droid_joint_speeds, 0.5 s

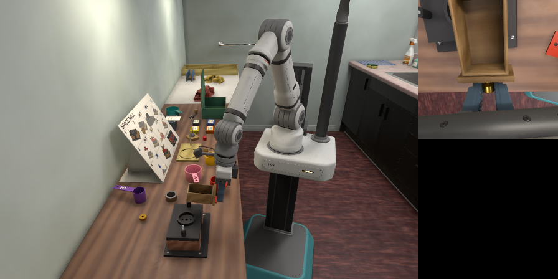R joints 16 25 114 -3 33 -123, 549 -150 130, 14 -7 -99, -94 -33 -11, 16. Torso joints 545. Base. Camera 1231 91 704, -83 -33 -45, -36 93 -2

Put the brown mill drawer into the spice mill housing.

[-0.23, 0.29, -0.02, 0.21, -0.18, 0.06, 0.92, 0.000, 0.000, 0.000, 0.000]
